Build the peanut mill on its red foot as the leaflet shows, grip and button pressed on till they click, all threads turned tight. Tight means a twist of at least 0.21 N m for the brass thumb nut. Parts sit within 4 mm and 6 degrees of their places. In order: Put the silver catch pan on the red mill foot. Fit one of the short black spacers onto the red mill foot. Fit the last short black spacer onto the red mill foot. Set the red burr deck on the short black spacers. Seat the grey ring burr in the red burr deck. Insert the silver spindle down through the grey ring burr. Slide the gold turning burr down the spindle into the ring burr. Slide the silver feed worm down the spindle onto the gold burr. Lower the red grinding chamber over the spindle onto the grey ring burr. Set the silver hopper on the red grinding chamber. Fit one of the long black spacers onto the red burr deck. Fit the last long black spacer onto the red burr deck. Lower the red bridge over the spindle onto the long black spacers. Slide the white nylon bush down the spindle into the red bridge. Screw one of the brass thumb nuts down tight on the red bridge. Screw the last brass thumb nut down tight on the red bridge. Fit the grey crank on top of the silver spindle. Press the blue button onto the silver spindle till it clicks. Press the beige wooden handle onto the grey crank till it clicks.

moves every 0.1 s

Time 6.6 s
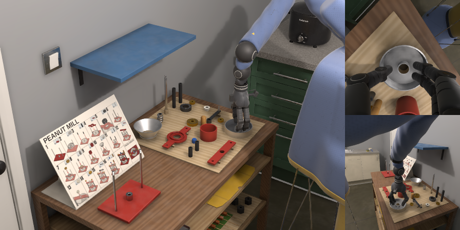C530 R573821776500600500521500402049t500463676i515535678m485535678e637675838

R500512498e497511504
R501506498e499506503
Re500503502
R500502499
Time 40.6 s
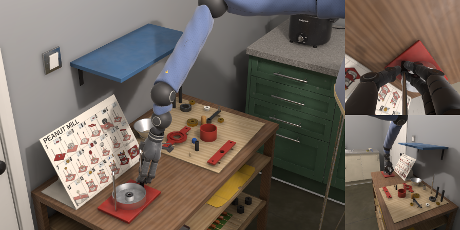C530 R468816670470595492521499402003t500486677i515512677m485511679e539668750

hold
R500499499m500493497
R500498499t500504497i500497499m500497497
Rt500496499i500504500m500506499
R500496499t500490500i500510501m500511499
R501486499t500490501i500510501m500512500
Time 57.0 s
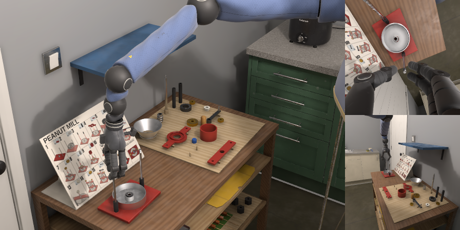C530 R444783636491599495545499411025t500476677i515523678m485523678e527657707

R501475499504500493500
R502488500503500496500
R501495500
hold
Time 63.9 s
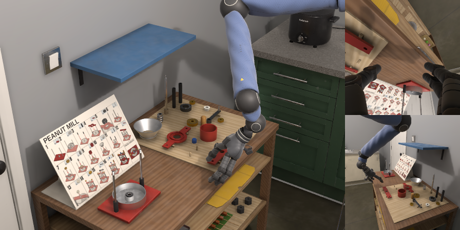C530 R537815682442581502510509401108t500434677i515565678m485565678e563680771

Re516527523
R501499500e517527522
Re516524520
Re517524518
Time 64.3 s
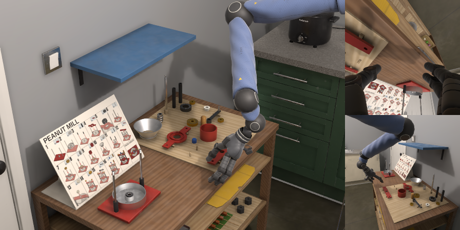C530 R537815682442581502510509401108t500434677i515565678m485565678e569692779

Re517524518
Re518524517
Re518524516
Re518523514
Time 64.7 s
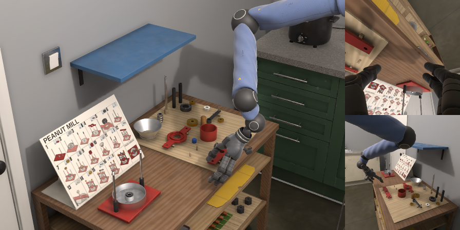C530 R537815682442581502510509401108t500434677i515565678m485565678e577703786

Re518522513
R501498500e519522512
Re520523512
Re520522510
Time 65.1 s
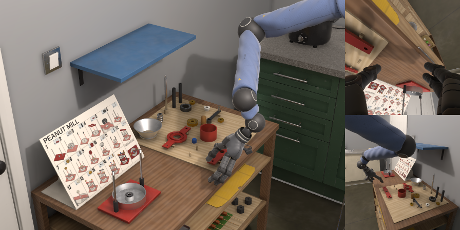C530 R537815682442581502510509401108t500434677i515565678m485565678e585714791

R502498499e520521509
Re520521508
R502499499e520520507
Re520519507
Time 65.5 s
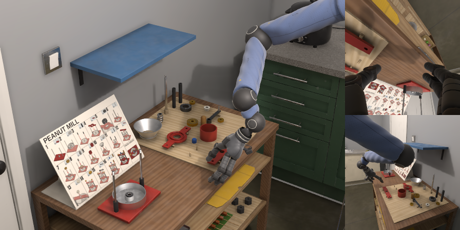C530 R537815682442581502511509401108t500434677i515565678m485565678e594725793

Re520518506
Re520518505
R502498500e521518504
Re521517504
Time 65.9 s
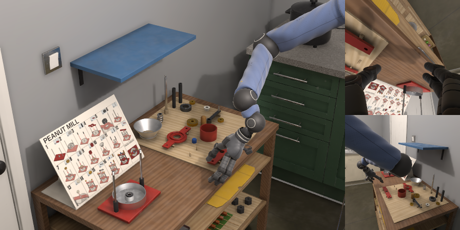C530 R537815682442581501511509401108t500434677i515565678m485565678e603735795

Re519516503
Re519517502
Re519516501
R501498500500501500500e526521501
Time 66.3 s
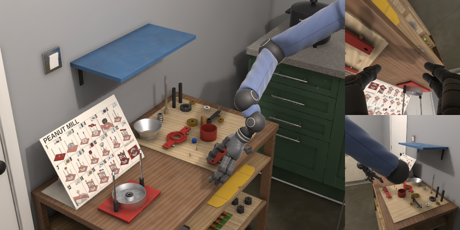C530 R537815682441581501511509401108t500434677i515565678m485565678e608740795

Re536530500
Re529523501
Re518512502
Re516510502
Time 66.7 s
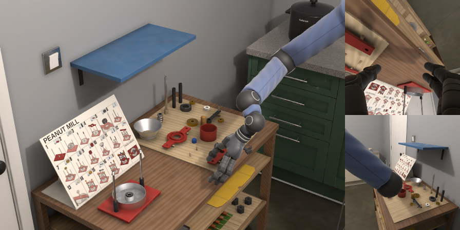C530 R537815682442582502510509401108t500434677i515565678m485565678e622752794

Re515509502
Re514508503
Re513507502
R502498500e512506502
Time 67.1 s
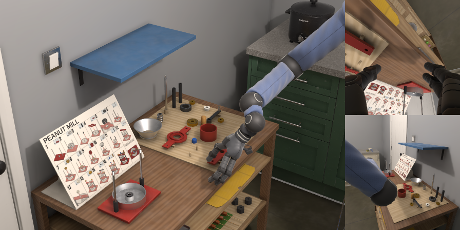C530 R537815682442582502510509401108t500434677i515565678m485565678e631758793

Re512505502
Re512506501
Re511506501
R501499500e511505501
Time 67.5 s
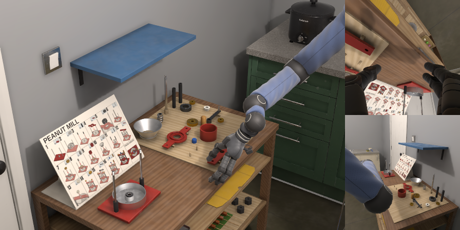C530 R537815682442581501510509401108t500434677i515565678m485565678e637763792

Re511504500
Re510505499
Re509505499
hold
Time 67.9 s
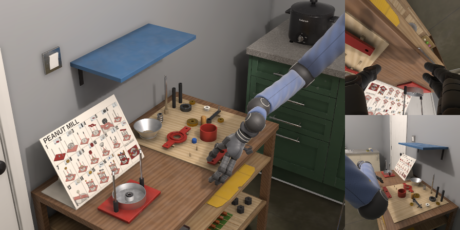C530 R537815682442581501510509401108t500434677i515565678m485565678e643766790

hold
R500499501
R497498508497504500500
R494496516494509499500
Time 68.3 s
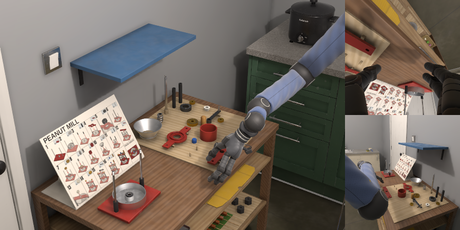C530 R537815683442581502509509401108t500434677i515565678m485565678e644767791

R492494523489517498500
R490491527485523498500
R489491529483527498500
R488491529482530498500
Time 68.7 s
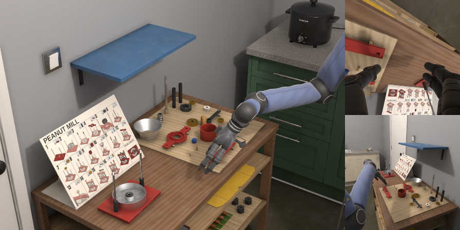C530 R531812695446584501477486404108t500434677i515565678m485565678e665781774

R488492528483532497500
R488493527484532496500
R488494527485531496500
R489495526485531496500
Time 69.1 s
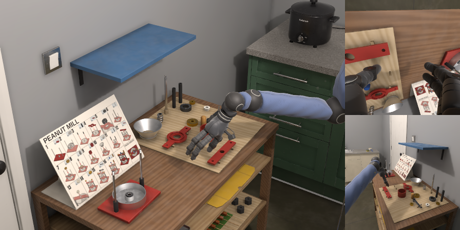C530 R525810708453588502435467431108t500434677i515565678m485565678e674789747

R489496526486532495500
R489497526487532494500
R488497527488531493500
R487498527489531492500
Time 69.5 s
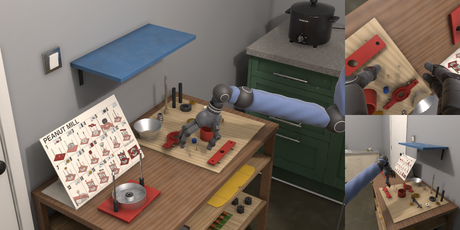C530 R521810719462592502411464471108t500434677i515565678m485565678e668789731

R486499527490532492500
R487500527491532492500
R487500528492531492500
R487501529493531491500
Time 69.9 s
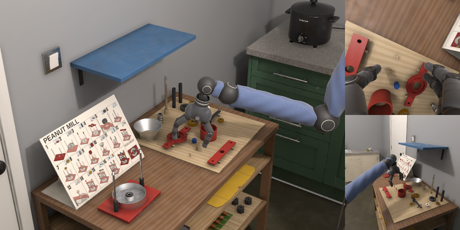C530 R514811733476597501406477527108t500434677i515565678m485565678e655786730

R486502530494531491500
R486502529495531491500
R485503530496531492500
R485504530497531492500
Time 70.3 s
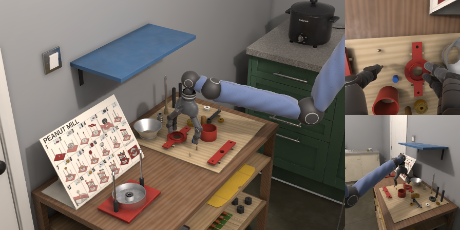C530 R507813746491600500428493569108t500434677i515565678m485565678e640781736

R488503525498527493500
R490502520500522494500
R494503514500515496500
R496502509500509498500
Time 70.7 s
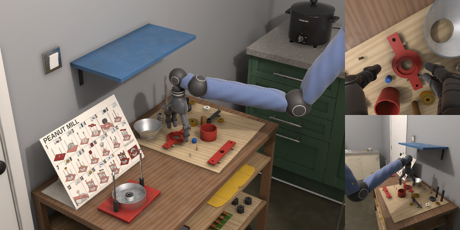C530 R503815755500600500454500589108t500434677i515565678m485565678e629775743

hold
hold
hold
hold
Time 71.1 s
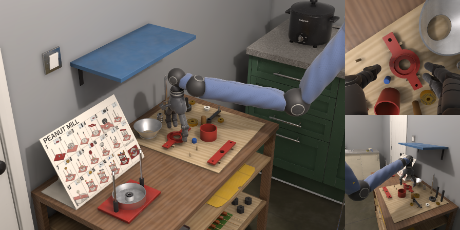C530 R502816757501600500459501591108t500434677i515565678m485565678e628775743

R498506501501500501500
R495514502
R497517501500500501500
R500515499
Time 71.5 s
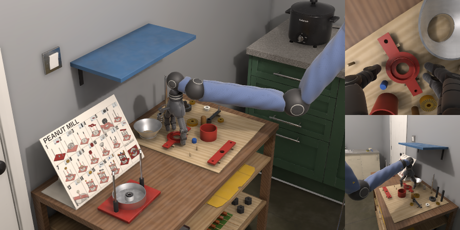C530 R500822758500600500459500591108t500434677i515565678m485565678e628775742

R502509499
hold
hold
R501499499t500505500i500496500m500496500
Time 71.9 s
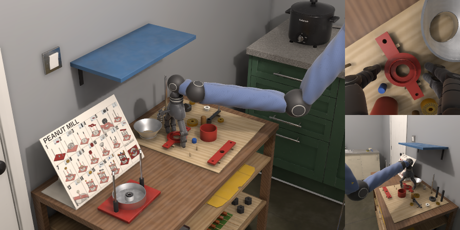C530 R500824758499600501459499591109t500434677i515565678m485565678e629775741

R501497499t500506500i500495500m500495500
hold
Ri500495500m500495500
R502497499i500494500m500495500
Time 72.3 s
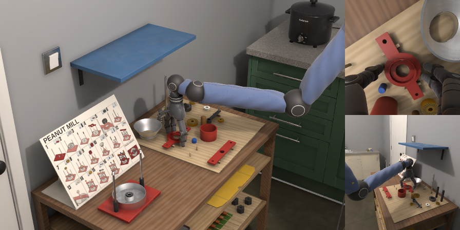C530 R500824757500600500459500591099t500439677i515561678m485561678e629775741

Rm500495500
Rt500502499i500495500m500495500
Ri500495500m500495500
Rt500503500i500495500m500495500
Rt500503500i500495500m500495500
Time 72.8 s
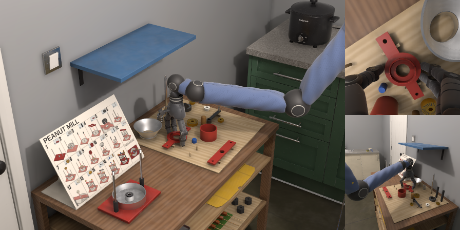C530 R500823757500600500459500591090t500441676i515554678m485554678e629775741

Rt500504500i500499500m500495500
Rt500504500m500501500
Ri500497500m500498500
Rt500512500i500490500m500491500
Rt500520498i500483498m500483498
Rt500523497i500481498m500481498
Rt500524497i500481498m500480498
Ri500481498
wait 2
R501489499
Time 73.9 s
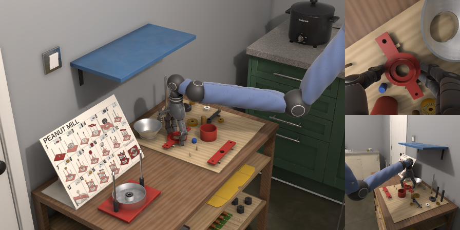C530 R500823757500600500459500591082t500446677i515550678m485551678e629775741

R501482496
R501479484
R502480470500500501500
R502478456501500502500
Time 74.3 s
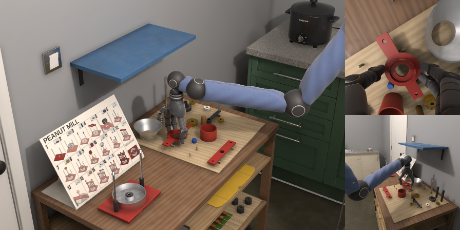C530 R501817750499600500459499591082t500446677i515550678m485551678e629775741

R503477446501500502500
R503477440501500503500
R503477438500500504500
R502477439500500504500
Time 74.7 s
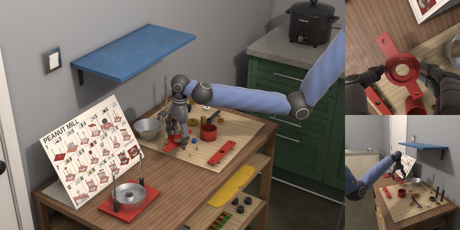C530 R502809728495600502459496591082t500446677i515550678m485551678e630776737

R500477439499500504500
R498477439499500504500
R497476438499500504500
R495476439499500504500
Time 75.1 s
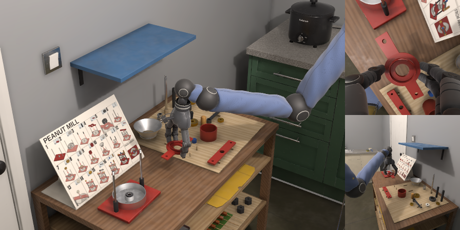C530 R501799698488599502459493591082t500446677i515550678m485551678e626775731

R492476439498500503500
R489475440498500502500
R485475441498500502500
R479474443498500500500
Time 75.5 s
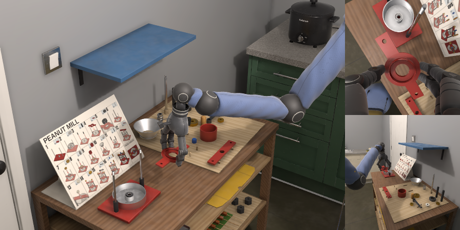C530 R496790671484599500460493591082t500446677i515550678m485551678e617769720

R474474446
R465473452499500497500
R458475459499500494500
R452477472500500493500
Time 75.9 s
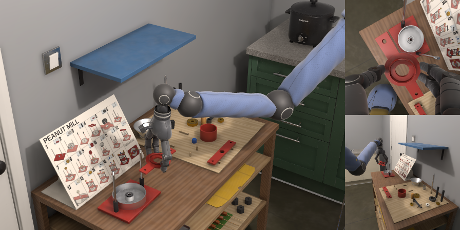C530 R481780650491600500460497592082t500446677i515550678m485551678e599752701

R453483485500500493500
R463489496500499495500
R477494501500499497500
R490497503
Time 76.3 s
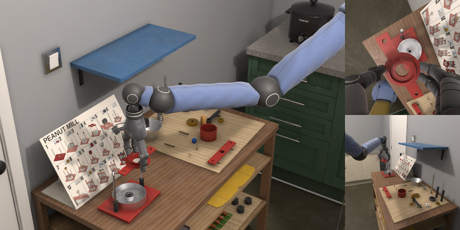C530 R464776646501600501459500591082t500446677i515550678m485551678e584732689

R499497502
hold
hold
R492498505500500500500
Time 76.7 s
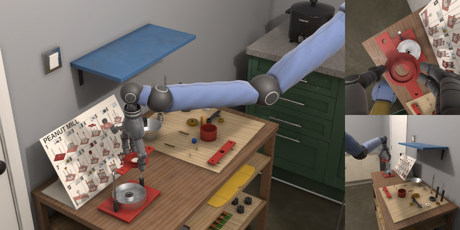C530 R463776647500600500459500591082t500446677i515550678m485551678e584731689

R483499510
R481498511500500499500
R485499509
R492497505
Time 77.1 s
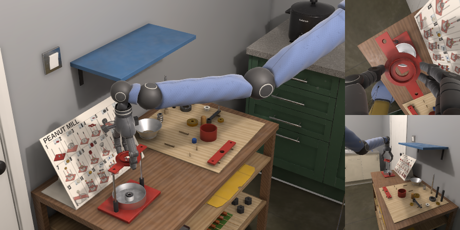C530 R455777651502600500459500591082t500446677i515550678m485551678e578722688

hold
hold
hold
hold
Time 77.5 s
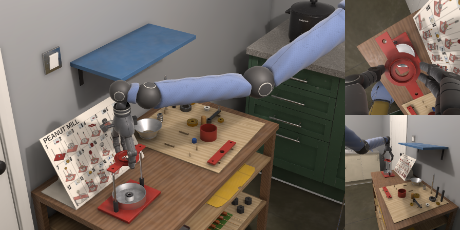C530 R455777651501600500459500591082t500446677i515550678m485551678e578722688

hold
R501497501
hold
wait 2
R502497500
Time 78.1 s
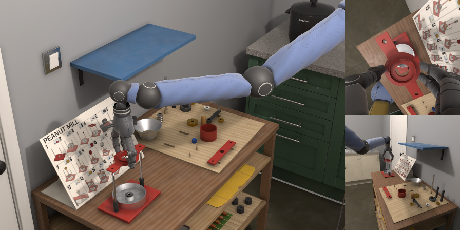C530 R454777652501600500459500591082t500446677i515550678m485551678e578722688

R502498500
R502499500
R502500500
R502500500
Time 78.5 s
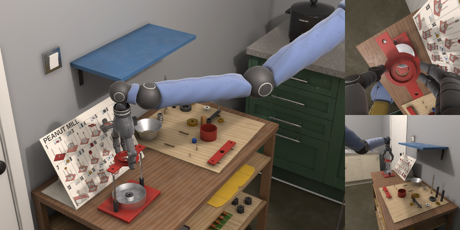C530 R455778652501600500459500591082t500446677i515550678m485551678e578722688

R502500500
R502500500
R502500500
R502500500
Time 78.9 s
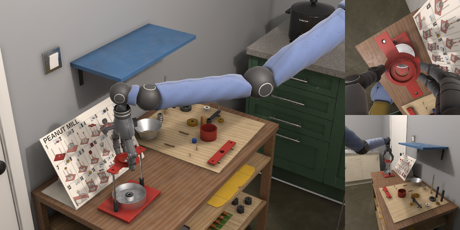C530 R455779652501600500459500591082t500446677i515550678m485551678e579722688

R502501500
hold
hold
hold
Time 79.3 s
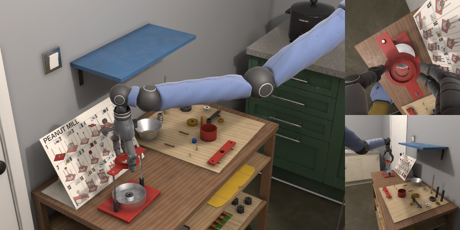C530 R455780652501600500459500591082t500446677i515550678m485551678e579723688

hold
hold
R502496499
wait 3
R502508500e497494499
R502520500e498495498
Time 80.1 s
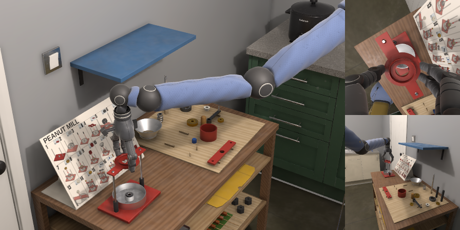C530 R455782652501600501459500591082t500446677i515550678m485551678e579723688

R502529500e497494496
R502530499
R503531499
R503530499
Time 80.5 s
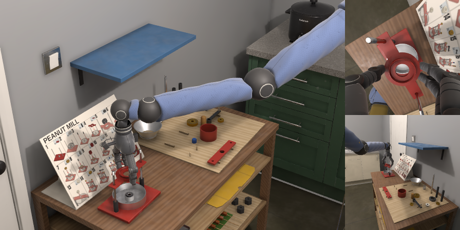C530 R455797652502600500459500591082t500446677i515550678m485551678e580723687

R503530500
R502528500
R502522500
R503514500
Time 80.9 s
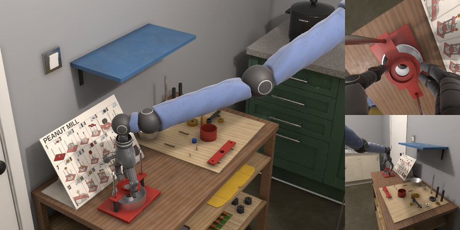C530 R454811652502600500459500591082t500446677i515550678m485551678e578719685

R503505500
hold
hold
hold
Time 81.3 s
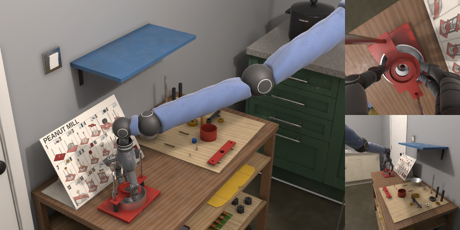C530 R454813652501600500459500591082t500446677i515551678m485551678e577719685

R503497500t500512499i500490499m500490499
R503496500t500499500i500499500m500499500
Rt500498500i500501500m500501500
R503495501t500497500i500503500m500502500
R503486501t500497500i500503500m500503500
R503476501t500493500i500509500m500508500
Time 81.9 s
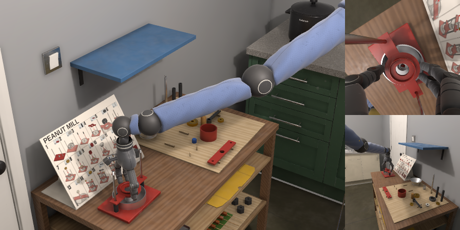C530 R454811651501600500459500591088t500442677i515553678m485554678e578720685

R502464501t500493500i500509500m500510500
R502457501t500495500m500507500
R502452501
R501450501
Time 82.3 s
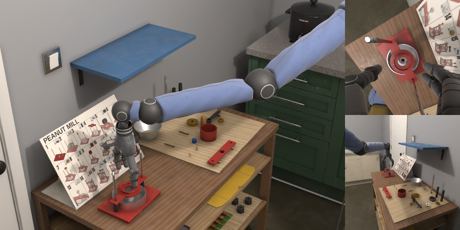C530 R455793651500600500459500591103t500436677i515562678m485562678e580724687

R501452501
R501458500
R501468500
R501477500
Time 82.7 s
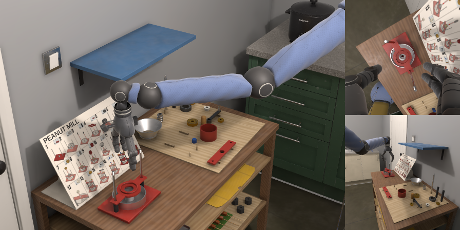C530 R455777652500600500459500591103t500436677i515562678m485562678e579723689

R502488500
R502495500
hold
hold
